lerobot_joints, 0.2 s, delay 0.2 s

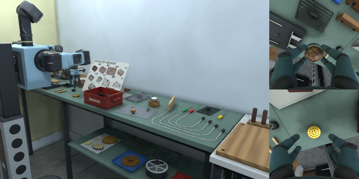R joints 89 -15 -96 59 -88 85 -1, 440 148 93, -1 0 -100, -26 -97 0, 74, tips 19 -45 131, 19 45 131, -19 45 131, -19 -45 131. L joints 112 70 -117 85 -82 85 -47, 488 449 136, 0 0 -100, 50 -87 0, 34, tips 19 25 131, 19 -26 131, -19 -25 131, -19 23 131. Torso joints 710. Base. Camera -471 -1291 502, 72 64 -26, 67 -75 1
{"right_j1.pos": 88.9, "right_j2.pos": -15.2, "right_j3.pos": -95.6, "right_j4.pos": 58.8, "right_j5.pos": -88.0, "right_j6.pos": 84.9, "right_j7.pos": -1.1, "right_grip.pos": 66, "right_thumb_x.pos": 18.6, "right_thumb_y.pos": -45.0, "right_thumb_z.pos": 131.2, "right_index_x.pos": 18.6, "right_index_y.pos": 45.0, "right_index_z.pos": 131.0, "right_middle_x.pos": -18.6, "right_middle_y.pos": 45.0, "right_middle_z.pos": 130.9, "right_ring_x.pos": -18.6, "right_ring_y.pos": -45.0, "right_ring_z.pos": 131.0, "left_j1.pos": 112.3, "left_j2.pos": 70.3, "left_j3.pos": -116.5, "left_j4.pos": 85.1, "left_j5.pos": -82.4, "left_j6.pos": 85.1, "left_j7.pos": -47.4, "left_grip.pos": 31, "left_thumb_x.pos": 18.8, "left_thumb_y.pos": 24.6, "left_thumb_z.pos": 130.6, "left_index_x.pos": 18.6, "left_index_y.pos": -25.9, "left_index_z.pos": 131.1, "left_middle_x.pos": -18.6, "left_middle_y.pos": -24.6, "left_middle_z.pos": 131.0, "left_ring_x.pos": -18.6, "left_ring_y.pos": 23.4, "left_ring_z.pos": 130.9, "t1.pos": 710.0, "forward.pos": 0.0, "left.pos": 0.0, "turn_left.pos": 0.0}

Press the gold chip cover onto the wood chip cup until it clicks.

{"right_j1.pos": 84.6, "right_j2.pos": -15.9, "right_j3.pos": -98.9, "right_j4.pos": 57.0, "right_j5.pos": -90.3, "right_j6.pos": 80.7, "right_j7.pos": -1.6, "right_grip.pos": 67, "right_thumb_x.pos": 18.6, "right_thumb_y.pos": -45.2, "right_thumb_z.pos": 131.2, "right_index_x.pos": 18.6, "right_index_y.pos": 45.4, "right_index_z.pos": 130.8, "right_middle_x.pos": -18.6, "right_middle_y.pos": 45.4, "right_middle_z.pos": 130.8, "right_ring_x.pos": -18.6, "right_ring_y.pos": -45.5, "right_ring_z.pos": 130.8, "left_j1.pos": 112.3, "left_j2.pos": 70.3, "left_j3.pos": -116.5, "left_j4.pos": 85.1, "left_j5.pos": -82.4, "left_j6.pos": 85.1, "left_j7.pos": -47.4, "left_grip.pos": 18, "left_thumb_x.pos": 17.9, "left_thumb_y.pos": 9.5, "left_thumb_z.pos": 126.5, "left_index_x.pos": 19.6, "left_index_y.pos": 0.1, "left_index_z.pos": 122.1, "left_middle_x.pos": -17.6, "left_middle_y.pos": -0.6, "left_middle_z.pos": 122.0, "left_ring_x.pos": -17.6, "left_ring_y.pos": -0.4, "left_ring_z.pos": 122.0, "t1.pos": 710.1, "forward.pos": 0.0, "left.pos": 0.0, "turn_left.pos": 0.0}
